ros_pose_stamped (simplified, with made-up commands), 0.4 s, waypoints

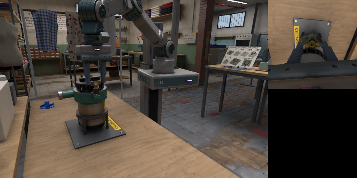R 510 -480 230, -1 -1 -100, 40 -92 1, 48. Base. Camera 1102 -508 355, -93 26 -27, 28 96 -1
pose: {position: {x: 0.5099, y: -0.4802, z: 0.2304}, orientation: {x: 0.979, y: 0.203, z: -0.004, w: 0.005}}
gripper: {position: 0.0478}
base: {forward: 0.0000, left: 0.0000, turn_left: 0.000}

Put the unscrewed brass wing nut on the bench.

pose: {position: {x: 0.5099, y: -0.4804, z: 0.2272}, orientation: {x: 0.979, y: 0.203, z: -0.003, w: 0.005}}
gripper: {position: 0.0078}
